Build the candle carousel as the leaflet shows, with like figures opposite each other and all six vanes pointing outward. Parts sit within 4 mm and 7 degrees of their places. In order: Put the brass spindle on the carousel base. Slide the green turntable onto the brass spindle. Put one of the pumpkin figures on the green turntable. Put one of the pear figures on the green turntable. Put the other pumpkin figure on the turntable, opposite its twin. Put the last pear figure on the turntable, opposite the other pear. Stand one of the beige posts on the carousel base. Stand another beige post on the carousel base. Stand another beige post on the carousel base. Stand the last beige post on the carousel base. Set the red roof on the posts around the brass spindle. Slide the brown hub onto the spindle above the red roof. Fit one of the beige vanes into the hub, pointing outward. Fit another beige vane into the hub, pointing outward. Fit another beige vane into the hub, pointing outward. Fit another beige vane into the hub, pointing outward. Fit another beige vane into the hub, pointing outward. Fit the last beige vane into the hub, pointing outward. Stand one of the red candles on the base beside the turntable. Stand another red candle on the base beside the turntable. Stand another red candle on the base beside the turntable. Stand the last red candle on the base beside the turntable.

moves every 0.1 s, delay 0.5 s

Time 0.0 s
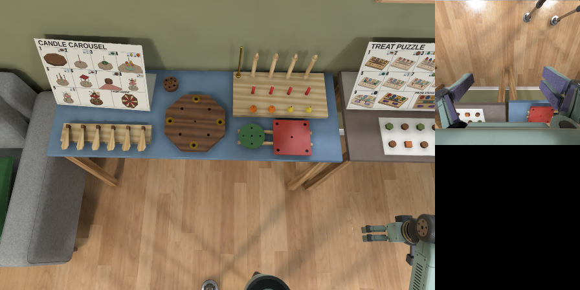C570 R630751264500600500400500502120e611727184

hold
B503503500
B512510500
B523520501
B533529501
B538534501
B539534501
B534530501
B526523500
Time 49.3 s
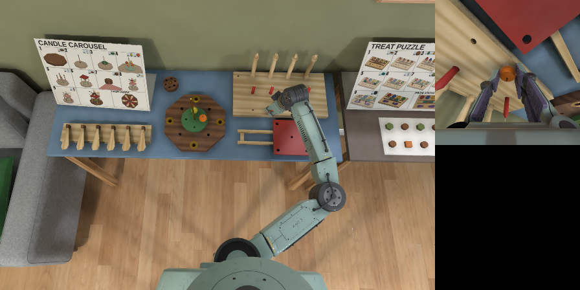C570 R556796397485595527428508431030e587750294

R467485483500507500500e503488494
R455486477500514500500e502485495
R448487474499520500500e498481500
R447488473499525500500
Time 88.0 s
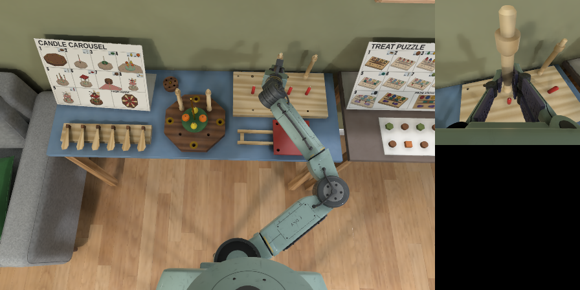C570 R550759419520556580597500476016e585731293

R439497458500495500500e487484510
R440499459499495500500
R440503460499495500500e481501525
R440506463499496500500e478508533
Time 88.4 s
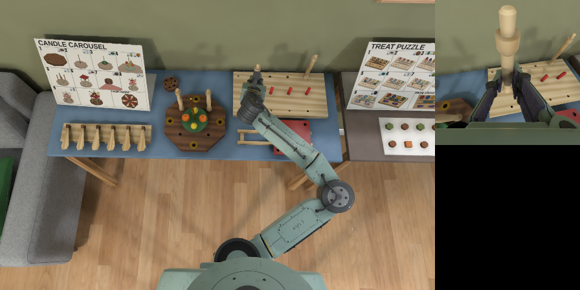C570 R526753402514557581599500483016e584725291

R438513466500496501500e470503536
R436519470500496500500
R439528478500496500500
R444535486499497500500
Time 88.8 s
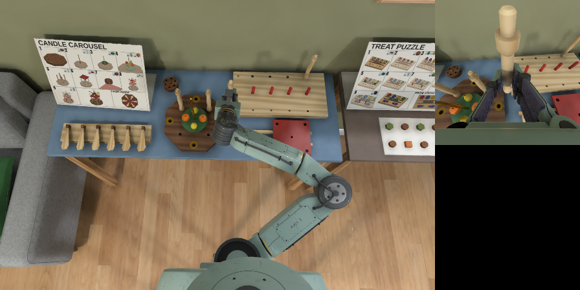C570 R502752384508557582599500490016e578721297

R454538493
R466534499
R478526502500499501500
R487517503
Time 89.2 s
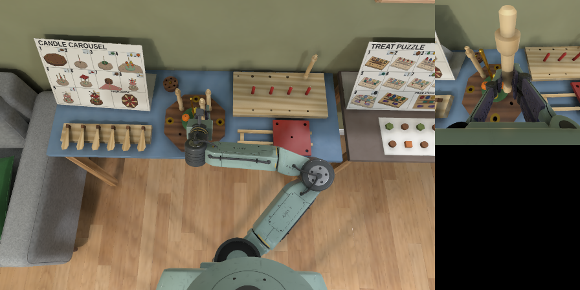C570 R477758370504557582600500496016e562722312

R495508501
R498502500
hold
R500500501
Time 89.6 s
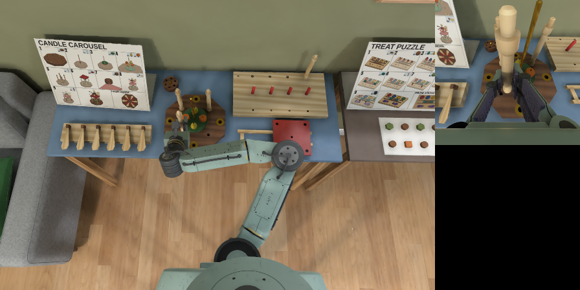C570 R459773368502557582600500497016e546727323

hold
hold
hold
R500505500
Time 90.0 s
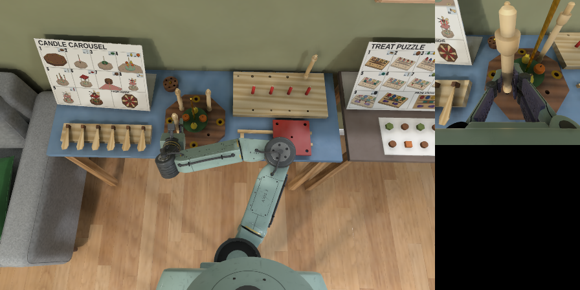C570 R457776368501557582600500498016e545728324

R500510500
R500511500
R500508500
R500506499
R500505499
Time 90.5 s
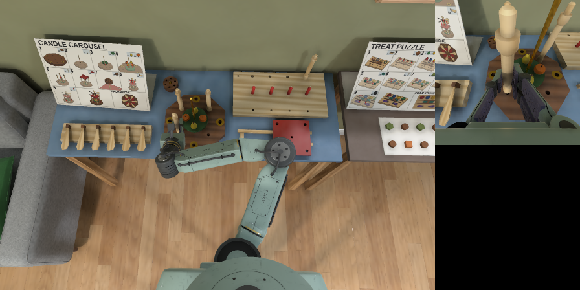C570 R457776368501557582600500498016e545728324

R500503500
hold
hold
hold
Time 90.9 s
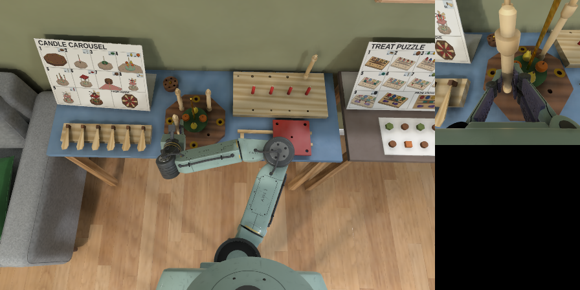C570 R457780368501557582600500498016e545730325

R500504500
R500507500
R500507500
R500505500501500500517
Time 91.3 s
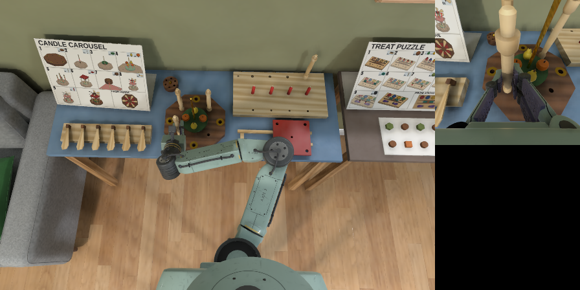C570 R457781368501557582600500498016e545731325

hold
hold
hold
hold
hold
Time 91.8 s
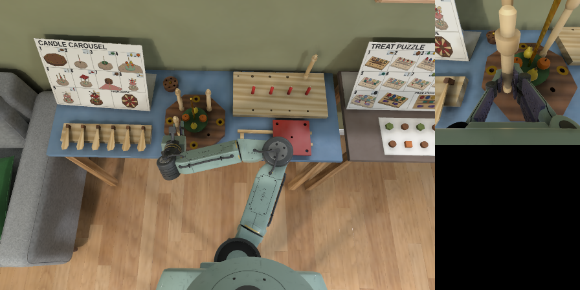C570 R457784368501557582600500498017e545732326

hold
hold
R500497495
R500493490e499491498
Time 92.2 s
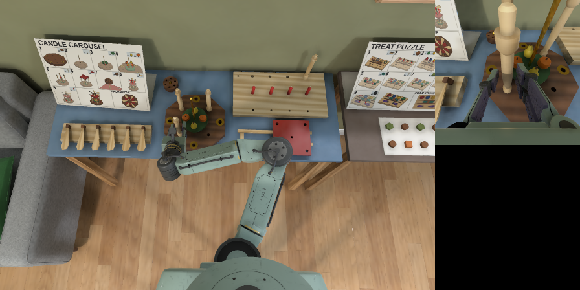C570 R457784368501557582600500498034e545732326

R499489484e498489498
R500486480
R503482477
R508480479
R519480487499501499500
R530482499499502499500
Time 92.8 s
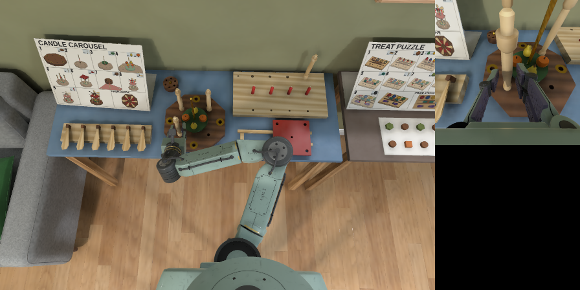C570 R457781364501556583600500498034e544730325

R544485513500504500500
R553488524500505500508
R560490532500507500500
R561493535500508500500
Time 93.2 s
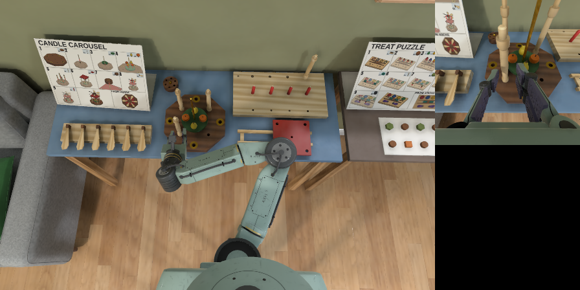C570 R461773356501557582600500498034e548726322

R561496536500509500500e535504468
R562499536500509500500e529504470
R561501535501509500500
R560503535501509500500
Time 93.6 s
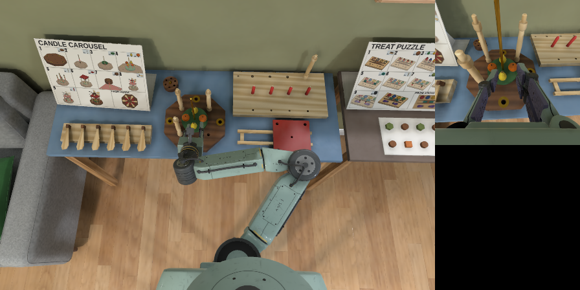C570 R481768365507557582600500491041e567726310

R561505535500509500500
R562506535500509500500
R562507535500509500500
R560508534500509500500e506506493
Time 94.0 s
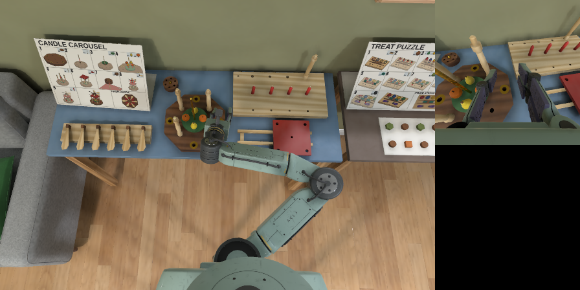C570 R507767381518557580598500478042e580728298

R560508534501509500500
R562509535501509499500
R560510535500508500500
R559509535500507500500
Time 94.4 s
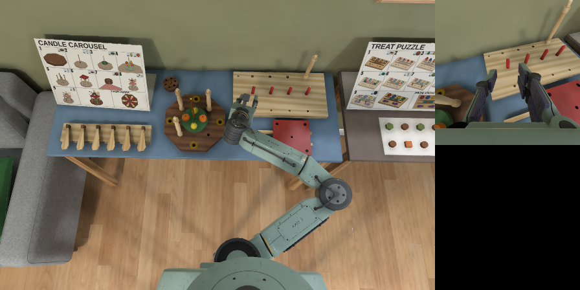C570 R533770396528558577594500466042e586733292

R558508534501506500500
R556509533501504499500
R549508529e494508511
R540506524e494506510
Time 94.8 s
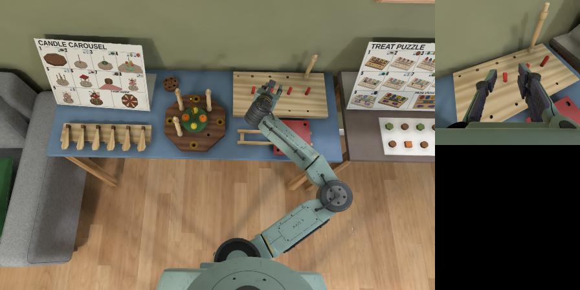C570 R558773411537558572589500454042e586736292

R527503518501500500500e494504510
R516503511
R505501506
hold
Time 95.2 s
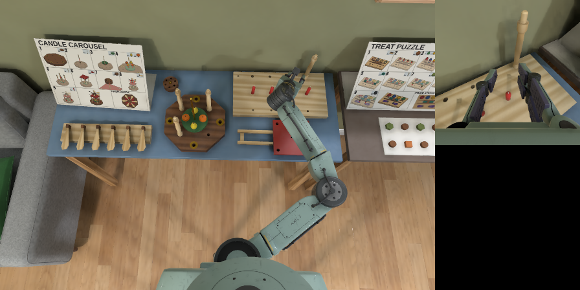C570 R582777425542558570586500449042e584741296

R499500501
hold
hold
R502504505
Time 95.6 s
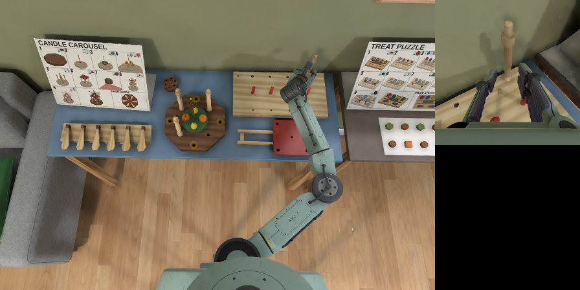C570 R591778430542558570586500449042e583742298

R505508510
R508512514
R509512515
R509510514
R506509511500500500467
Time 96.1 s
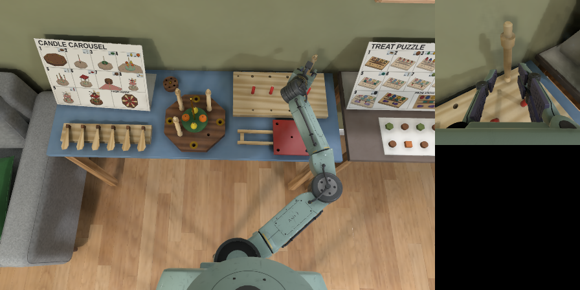C570 R590778431542557570586500449042e582743299

R504506507
R503503504
hold
R500500501
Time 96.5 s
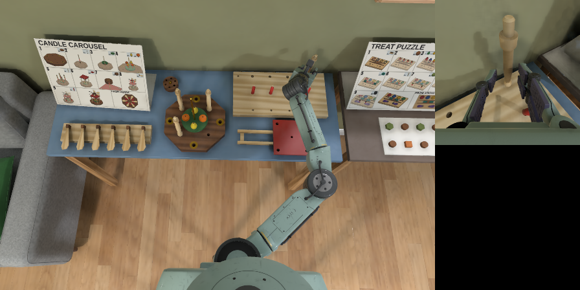C570 R594783436542557570586500449042e578746304

hold
hold
hold
R500496500
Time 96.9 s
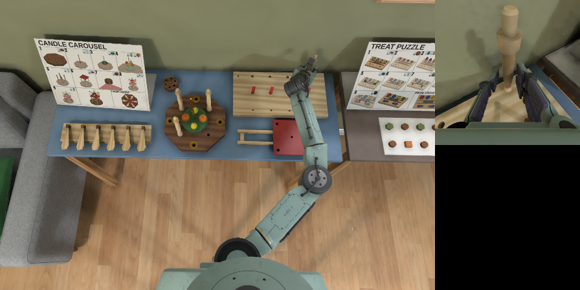C570 R596785439542558570586500449026e577748306

R500492500
R500487500
R499485499
R495480496
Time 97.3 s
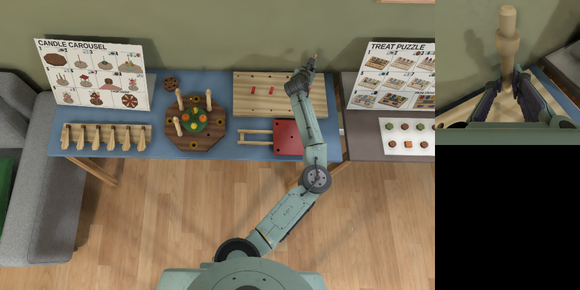C570 R595785439542558570586500449016e577748306

R490477490
R480473481e510480486
R472472473e512476482
R466471469
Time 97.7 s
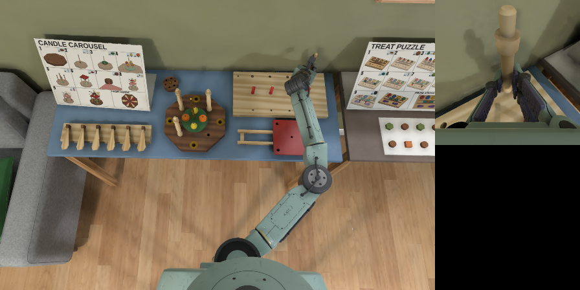C570 R595781439542557570586500449016e577746306

R465473468
R468482470
R472492473
R474504475
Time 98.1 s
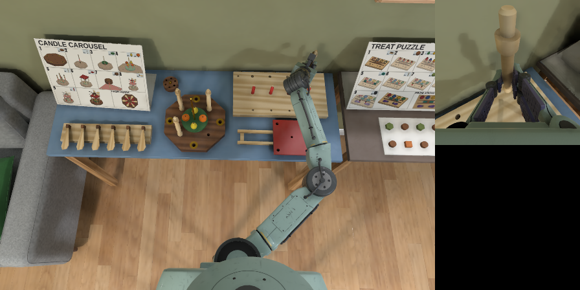C570 R589771433542557571586500449016e581738300

R477512478
R483514484
R490512490
R496507496
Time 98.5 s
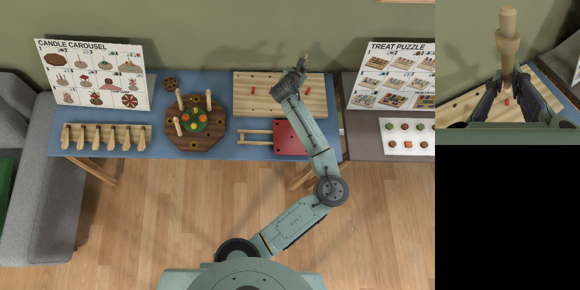C570 R576762420542557571586500449016e585732293

hold
R499500500
hold
hold
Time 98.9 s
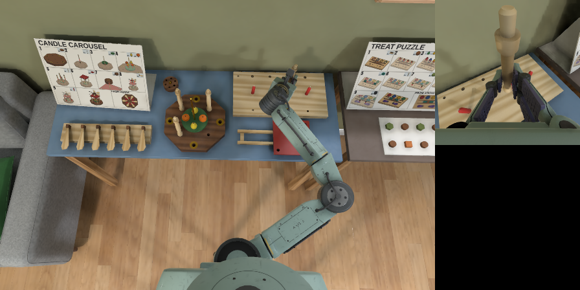C570 R567766412542557570586500449016e587732290

hold
B496502500
B486505500
B471510500
B458514500
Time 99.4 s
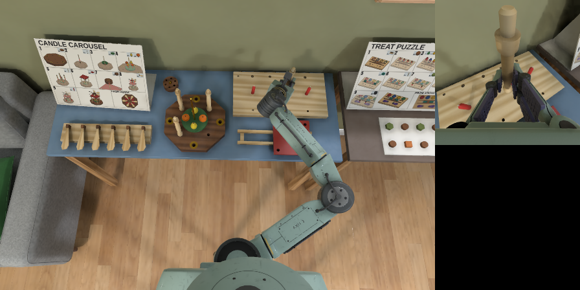C570 R567767411542557570586500449016e587733290

B448518500
B446519501
B446519501
B453516500
B466512500
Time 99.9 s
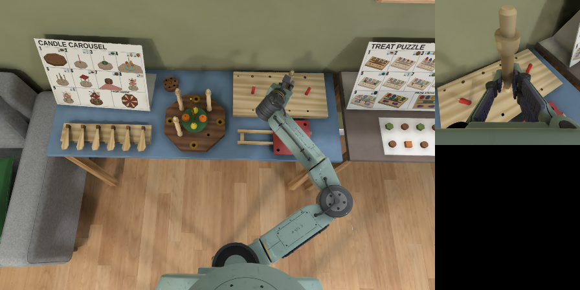C570 R564767404542558570586500449016e583733280

B480507500
hold
hold
hold
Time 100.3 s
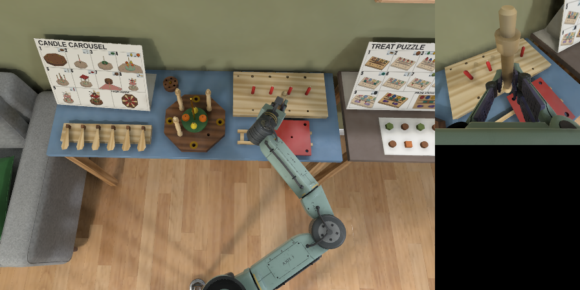C570 R555766381542557571586500449016e575733258

hold
hold
hold
hold
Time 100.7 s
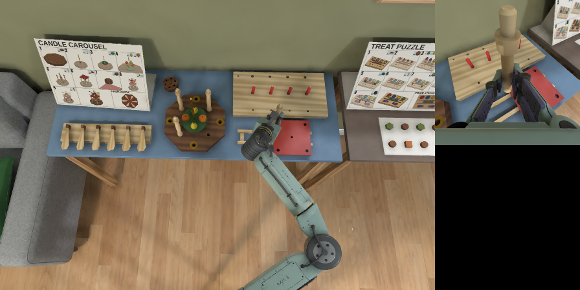C570 R553766374542557570586500449016e573733253

R493501499
R484502498
R469504497
R456506496
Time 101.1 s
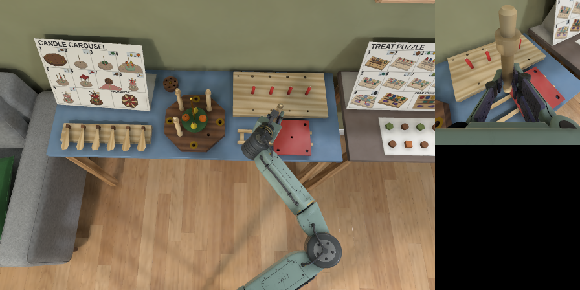C570 R553767374542557570586500449016e573733253

R444507495
R437508494e477497529
R434509494e473498532
R436508495e469499533
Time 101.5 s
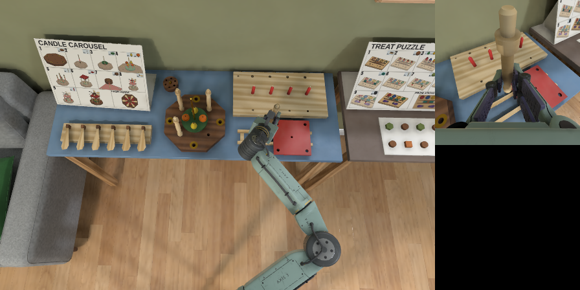C570 R546768373542557571586500449016e571733255

R435509495e465500534
R439509496
R447507496
R456507497
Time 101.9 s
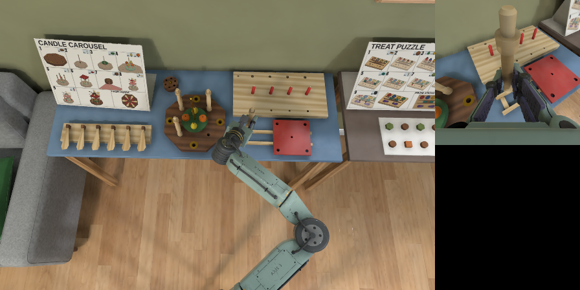C570 R521771370542557571586500449016e562732267

R470505498
R483503499
R492501500
hold
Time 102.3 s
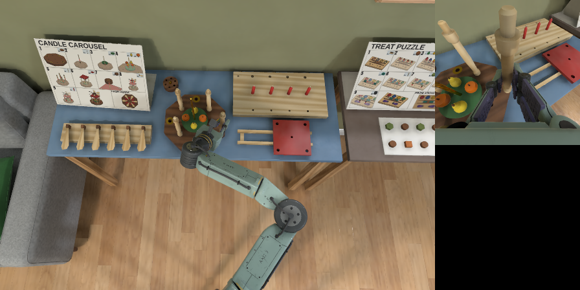C570 R496774368542557570586500449016e548733279

hold
hold
hold
R500506500
